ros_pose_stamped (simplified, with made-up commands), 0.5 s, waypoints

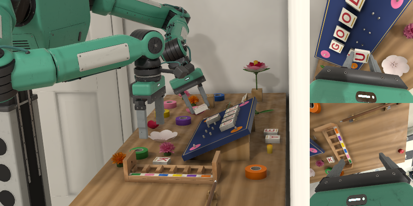R 516 -288 197, -1 -1 -100, 0 -100 1, 110. L 508 180 118, 36 4 -93, -83 -43 -35, 45. Base. Camera 972 -1443 578, -35 90 -25, 94 34 -8
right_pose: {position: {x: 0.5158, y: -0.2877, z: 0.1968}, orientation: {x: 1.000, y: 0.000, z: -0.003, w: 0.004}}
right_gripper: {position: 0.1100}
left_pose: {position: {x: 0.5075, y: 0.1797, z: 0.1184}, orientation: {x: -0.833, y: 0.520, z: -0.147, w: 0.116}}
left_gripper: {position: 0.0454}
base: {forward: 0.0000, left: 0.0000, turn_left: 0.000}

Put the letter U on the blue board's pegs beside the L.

right_pose: {position: {x: 0.5157, y: -0.2871, z: 0.1973}, orientation: {x: 1.000, y: 0.000, z: -0.001, w: 0.000}}
left_pose: {position: {x: 0.5376, y: 0.1671, z: 0.0884}, orientation: {x: -0.727, y: 0.654, z: -0.141, w: 0.155}}
left_gripper: {position: 0.0355}
base: {forward: 0.0000, left: 0.0002, turn_left: -0.001}
